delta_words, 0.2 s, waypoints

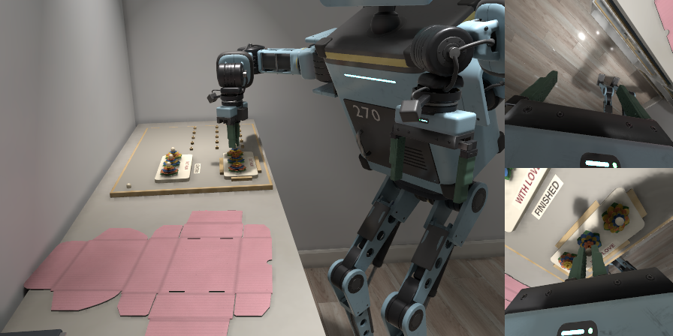R -67 400 1375, 0 100 0, 46 0 89, 12. L 274 277 698, 0 100 0, -55 0 83, 110. Base. Camera 491, -1 33 94, 100 2 0

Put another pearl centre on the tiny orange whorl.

R right 2 down 7 near 1 close 12 L right 0 B500500500
